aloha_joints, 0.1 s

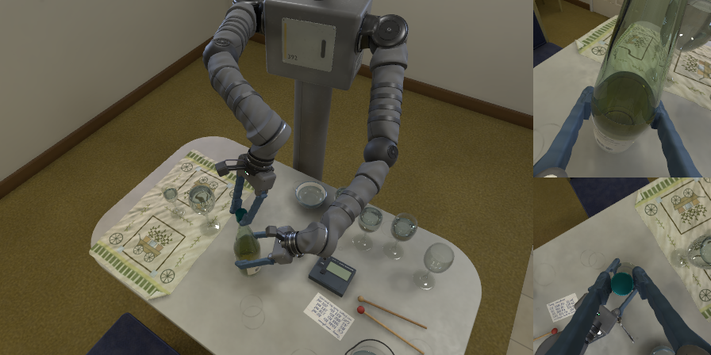R joints 98 -9 -99 44 -133 104 51, 704 45 295, 34 -20 -92, -50 -87 0, 31. L joints 53 17 -44 47 -101 74 -98, 705 40 101, 18 -84 -52, -98 -21 0, 78. Camera 1149 351 1061, -58 -29 -76, -41 91 -4
[0.918, 0.288, -0.769, 0.820, -1.770, 1.297, -1.711, 0.63, 1.718, -0.163, -1.726, 0.768, -2.314, 1.821, 0.884, 0.25]

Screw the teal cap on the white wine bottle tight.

[0.907, 0.297, -0.768, 0.854, -1.786, 1.270, -1.659, 0.48, 1.717, -0.167, -1.724, 0.762, -2.314, 1.827, 0.899, 0.00]
